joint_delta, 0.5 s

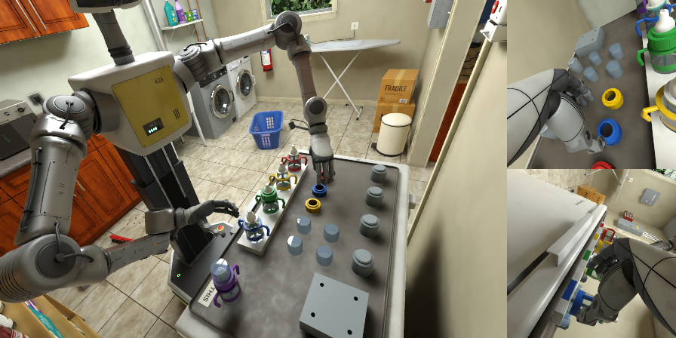R joints 53 50 -125 116 -73 -62 50, 418 -88 52, 94 16 -30, -17 99 0, 78, tips 11 4 134, 25 98 136, 7 97 136, -11 98 131. L joints 88 64 -128 101 -4 3 96, 614 218 105, -1 -1 -100, -62 78 0, 67, tips 12 -9 134, 25 -92 136, 6 -92 135, -12 -93 132. Torso joints 825. Base. Camera 860 -409 658, -53 60 -60, 81 56 -16

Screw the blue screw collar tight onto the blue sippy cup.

R500500500499500500500499t500500500i500500500m500500500r500500500 L441443536617690015734500t500500500i500500500m500500500r500500500 B500500500
